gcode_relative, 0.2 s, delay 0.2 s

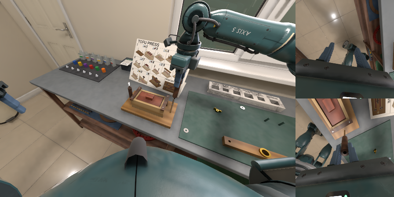R 426 -158 231, -2 -1 -100, 73 -69 -1, 20. L 328 429 218, -1 -1 -100, 42 -91 0, 60. Base. Camera 110 -6 478, 69 -6 -72, -8 -100 0

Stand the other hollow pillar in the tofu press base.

T1 G91 G1 X-0.1 Y0.1 Z-4.2 A0.0 B0.0 C0.0 S0.0
